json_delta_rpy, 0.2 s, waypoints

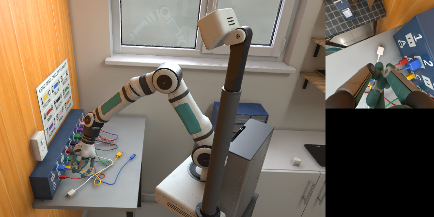R 526 318 105, 0 47 -88, 77 -56 -30, 22, tips 0 23 108, -23 9 81, 14 20 147, 4 -8 129, -23 -8 147. Base. Camera -285 824 944, 51 -71 -48, -80 -60 5

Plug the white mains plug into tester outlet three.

{"arm": {"position": {"x": 4.1, "y": 6.6, "z": -18.6}, "rotation": {"roll": 3.2, "pitch": 7.4, "yaw": -8.5}, "grip": 0.18, "thumb": {"thumb_x": 0.0, "thumb_y": 4.9, "thumb_z": -7.6}, "index": {"index_x": 3.0, "index_y": -2.0, "index_z": 12.4}, "middle": {"middle_x": -0.1, "middle_y": 0.0, "middle_z": 0.0}, "ring": {"ring_x": 4.1, "ring_y": -4.0, "ring_z": -6.0}, "little": {"little_x": -0.3, "little_y": 0.2, "little_z": 0.5}}, "base": {"forward": -0.1, "left": 0.0, "turn_left": 0.0}}
